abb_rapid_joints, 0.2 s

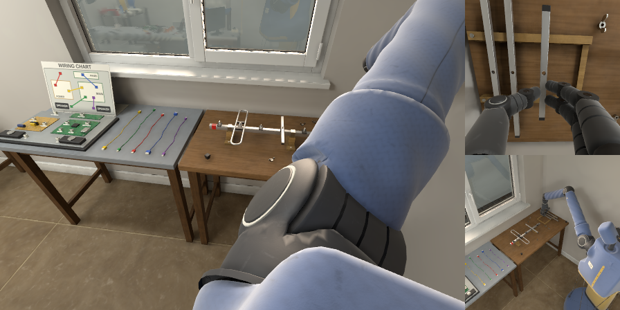R joints 32 120 -101 70 -29 44 47, -25 -1150 60, 3 1 -100, 96 28 3, 6, tips 0 -14 176, 15 14 178, -15 15 177. Torso joints 589. Base. Head -63 40. Camera 88 -87 654, 35 -68 -65, -89 -45 0
MoveAbsJ [31.8,119.9,-100.9,69.7,-29.1,43.7,47.1], vmax, fine, tool0;
g_MoveTo 5.6;
Set_thumb [0.0,-13.8,175.6];
Set_index [15.2,13.9,177.5];
Set_middle [-15.2,14.7,177.3];
Set_torso [588.8];
Set_base [0.0,0.0,0.0];
Set_head [-63.0,39.8];

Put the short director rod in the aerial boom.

MoveAbsJ [29.2,122.5,-95.4,74.5,-31.6,42.1,48.4], vmax, fine, tool0;
g_MoveTo 0.0;
Set_thumb [0.0,11.8,162.3];
Set_index [15.2,-6.9,168.6];
Set_middle [-15.2,-4.9,168.6];
